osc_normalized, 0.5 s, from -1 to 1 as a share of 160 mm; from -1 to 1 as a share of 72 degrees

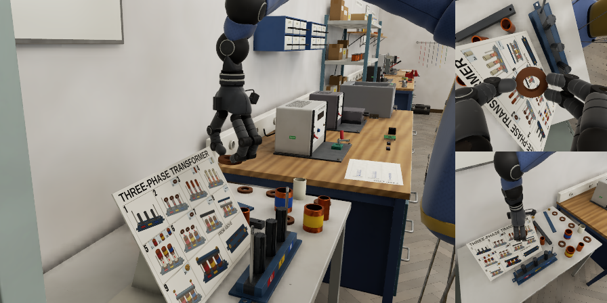R 611 112 277, 1 0 -100, -95 31 -1, 48, tips 0 -36 160, 15 34 161, -15 34 161. Base. Camera 64 910 551, 55 -79 -26, -82 -57 1

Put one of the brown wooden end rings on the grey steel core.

[-0.479, -0.116, -0.336, -0.004, 0.001, 0.282, 0.57, 0.000, 0.000, 0.000, 0.000, 0.000, 0.000, 0.000, 0.000, 0.000, 0.000, 0.000, 0.000]
